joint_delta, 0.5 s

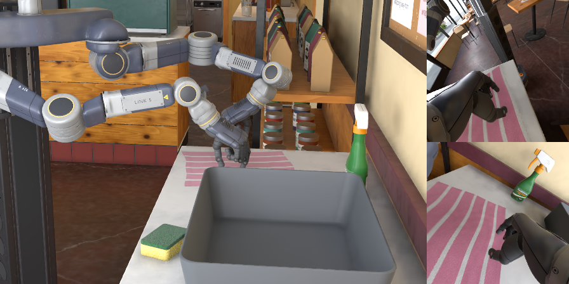R joints -32 78 -54 34 51 -60 22, 520 313 48, -13 14 -98, 74 67 0, 25, tips 15 19 124, 15 74 126, 6 43 74, -10 40 66, -21 39 60. L joints 72 93 -100 63 119 -114 -126, 352 466 47, -14 10 -98, 55 84 1, 25, tips 15 -19 124, 15 -74 126, 6 -44 74, -10 -40 66, -21 -39 60. Torso joints 569. Camera 1687 -746 585, -73 62 -29, 64 76 2

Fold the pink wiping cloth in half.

R437526528334536571426499t500500500i500500500m500500500l500500500 L530496467501542563483499t500500500i500500500m500500500l500500500 T498
